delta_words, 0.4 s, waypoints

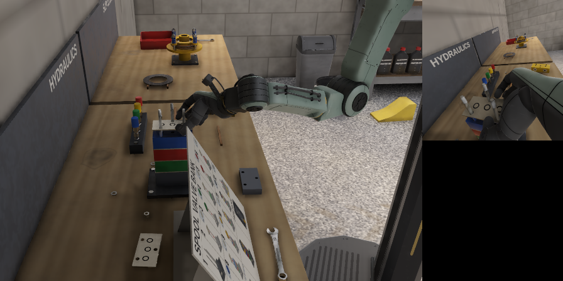R -92 532 1005, -74 67 -7, -9 1 100, 30, tips 22 23 132, 22 90 132, 8 54 76, -13 51 67. Base. Camera 733, 0 50 87, 100 -1 0

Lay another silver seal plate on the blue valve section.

R right 1 down 19 tipaway 0 close 15t501525491i504476491m500500500r500500500 B500500500
